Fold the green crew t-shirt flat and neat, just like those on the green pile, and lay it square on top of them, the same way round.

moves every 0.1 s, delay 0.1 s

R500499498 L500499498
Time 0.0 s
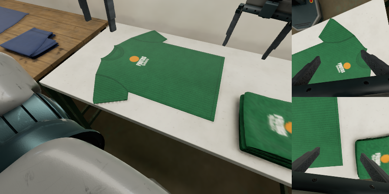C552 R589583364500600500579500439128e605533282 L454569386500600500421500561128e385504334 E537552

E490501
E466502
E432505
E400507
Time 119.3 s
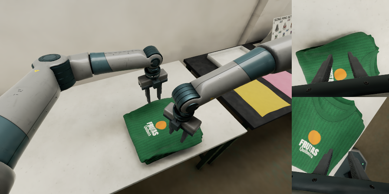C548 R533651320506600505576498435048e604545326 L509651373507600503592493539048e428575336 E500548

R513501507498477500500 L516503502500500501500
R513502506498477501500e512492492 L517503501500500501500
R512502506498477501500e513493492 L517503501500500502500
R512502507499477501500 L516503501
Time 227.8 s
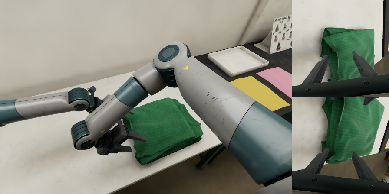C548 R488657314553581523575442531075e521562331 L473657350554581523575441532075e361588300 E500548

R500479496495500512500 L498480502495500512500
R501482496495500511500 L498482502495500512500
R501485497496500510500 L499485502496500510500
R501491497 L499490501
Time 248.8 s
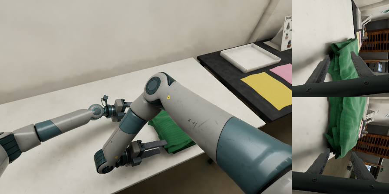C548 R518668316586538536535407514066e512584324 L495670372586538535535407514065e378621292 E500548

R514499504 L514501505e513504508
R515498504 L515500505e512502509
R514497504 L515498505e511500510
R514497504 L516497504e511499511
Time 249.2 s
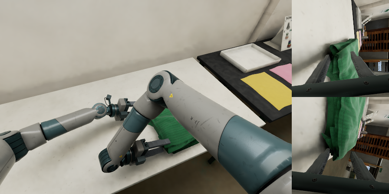C548 R522668318586537536534407515066e515583325 L499670374586538535535407514065e381621295 E500548

R512496503 L514495504e510498510
R511494503 L512494503e508496510
R509491502 L510492502e505494510
R508488502 L509488502e503491511
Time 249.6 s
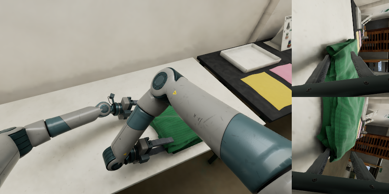C548 R525667319586537536534407515066e517581327 L503669375586538535535407514065e383620298 E500548

R508486502 L509485502e501488512
R508486501 L508485501e501487512
R507487501 L508485501e501488511
R506489501 L507487500e501490509
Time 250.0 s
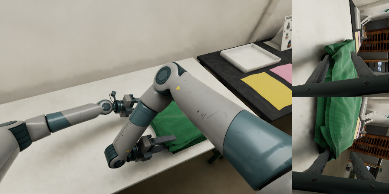C548 R528663320585537536534407515066e519578329 L505665376586538535535407514065e383615302 E500548

R505491501 L506489500e501492507
R504493500 L505492500e502495505
Le502498503
L503497499
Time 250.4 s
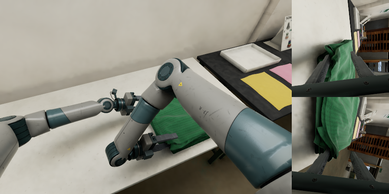C548 R529660320586537536534407515066e520576329 L507662377586538535535407514065e383613304 E500548

R502499499
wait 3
R500499500 L500497498
R499499501 L499497497
R497498502500501501500 L498496497
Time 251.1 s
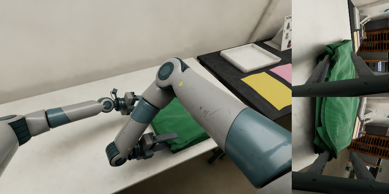C548 R529660320586537536534407515066e520575330 L507662377586538535535407514065e383612305 E500548

R496498503 L497496497
R496497502 L496495497501499499500
R496497500 L495495496
R495496498 L495496496
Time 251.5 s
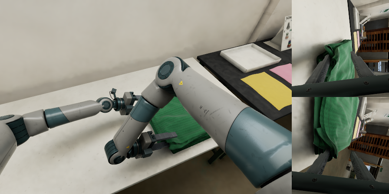C548 R527660321586538535535407514066e520575330 L505661376586537535534407514065e382612304 E500548

R495496497 L496496496e496497499
R495496497 L497496497e497497500
R496496497 L498496497e498497500
Le499500499
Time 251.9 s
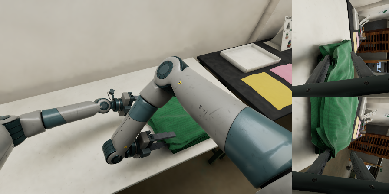C548 R525659321586538535535407514066e519574329 L504660376586537536534407514065e380610303 E500548

hold
hold
hold
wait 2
R502500499501500500460 L502499499500500500460
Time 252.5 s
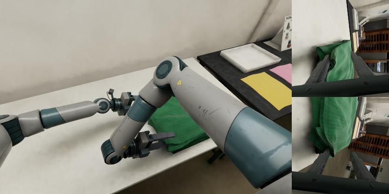C548 R525658321586538535535407514066e519574329 L503660375586537536534407514065e380610303 E500548

R504501500501500500460 L504500499500500500460
R504501500500500500460 L505500500500500500460
R504501500500500500474 L505500500500500501475
R503500500
